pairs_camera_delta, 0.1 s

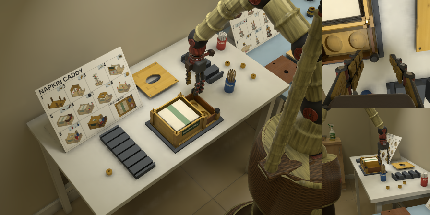R 147 -100 1890, -1 65 76, -56 -63 54, 62. Base. Camera 1447, 0 -66 -75

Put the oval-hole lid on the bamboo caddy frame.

position x=-25 y=-21 z=-6 rotation rx=+0.0 ry=-0.9 rz=-1.1 grip=+17 | base forward=+0 left=+0 turn_left=+0.0
